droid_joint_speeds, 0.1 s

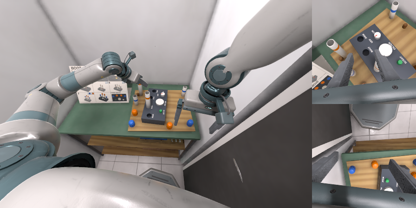R joints 158 -3 -146 140 154 -22 57, 354 -75 327, 0 0 -100, 0 100 0, 128. L joints 56 54 -50 130 -124 84 43, 608 239 273, 56 -21 -80, -35 -94 0, 53. Torso joints 788. Camera 128 21 707, 61 16 -78, 26 -97 0

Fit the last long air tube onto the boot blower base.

[0.00, 0.01, -0.01, 0.01, 0.00, 0.00, 0.00, 0.00, 0.02, -0.06, -0.09, -0.56, -0.19, -0.16, 0.01, 0.58, -0.001]
